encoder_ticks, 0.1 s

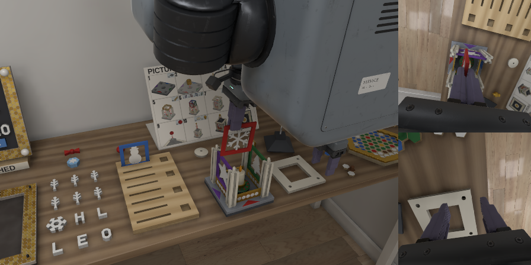R joints 65 60 -122 119 -44 -35 49, 240 -289 66, 0 0 -100, -100 1 0, 56. L joints 104 5 -113 128 -69 0 119, 270 33 280, 1 8 -100, 100 -1 1, 5. Torso joints 676. Base. Camera -377 420 749, 76 -34 -55, -40 -92 2
2793,2730,655,3406,1543,1654,2606,56,3227,2102,766,3505,1264,2048,3407,5,676,0,0,2048

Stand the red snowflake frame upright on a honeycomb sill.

2793,2729,655,3406,1544,1653,2606,56,3218,2043,788,3499,1255,2054,3466,0,676,0,0,2048
